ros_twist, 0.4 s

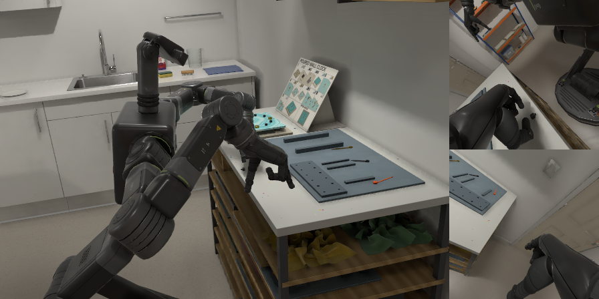R 340 -339 186, 0 1 -100, 100 0 0, 65, tips 15 -9 124, 15 99 126, 7 44 74, -10 40 66, -21 39 60. L 334 184 39, -1 0 -100, 7 100 0, 10, tips 17 -29 106, 17 -65 108, 7 -43 74, -10 -40 66, -21 -39 60. Base. Camera 181 -1267 645, 6 93 -36, 99 -9 -7

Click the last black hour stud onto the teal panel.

right_twist: {linear: {x: -0.001, y: 0.001, z: 0.001}, angular: {x: 0.00, y: 0.00, z: 0.00}}
right_gripper: {position: 0.065}
right_thumb: {thumb_x: 0.000, thumb_y: 0.000, thumb_z: 0.000}
right_index: {index_x: 0.000, index_y: 0.000, index_z: 0.000}
right_middle: {middle_x: 0.000, middle_y: 0.000, middle_z: 0.000}
right_ring: {ring_x: 0.000, ring_y: 0.000, ring_z: 0.000}
right_little: {little_x: 0.000, little_y: 0.000, little_z: 0.000}
left_twist: {linear: {x: -0.003, y: -0.007, z: -0.038}, angular: {x: 0.00, y: 0.00, z: -0.02}}
left_gripper: {position: 0.010}
left_thumb: {thumb_x: 0.000, thumb_y: 0.000, thumb_z: 0.000}
left_index: {index_x: 0.000, index_y: 0.000, index_z: 0.000}
left_middle: {middle_x: 0.000, middle_y: 0.000, middle_z: 0.000}
left_ring: {ring_x: 0.000, ring_y: 0.000, ring_z: 0.000}
left_little: {little_x: 0.000, little_y: 0.000, little_z: 0.000}
cmd_vel: {linear: {x: 0.000, y: 0.000}, angular: {z: 0.000}}
